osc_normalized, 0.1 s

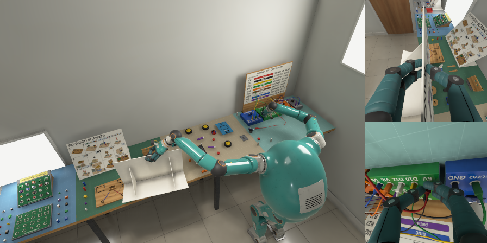R 651 -285 883, 51 -22 -83, 17 97 -16, 3, tips 0 -10 142, 12 2 142, -12 19 147. L 288 850 1217, 15 77 -62, 98 -18 2, 0, tips 0 5 145, 12 -11 145, -12 -6 145. Base. Camera -692 878 2305, 73 -20 -66, -34 -94 -8

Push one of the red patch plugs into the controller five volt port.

[-0.062, 0.019, 0.064, 0.112, -0.001, 0.111, 0.75, 0.000, -0.009, 0.001, 0.000, 0.009, 0.002, 0.000, -0.013, -0.002, 0.000, 0.000, 0.000, 0.000, 0.000, 0.000, 1.00, 0.000, 0.000, 0.000, 0.000, 0.000, 0.000, 0.000, 0.000, 0.000, 0.000, 0.000, 0.000]
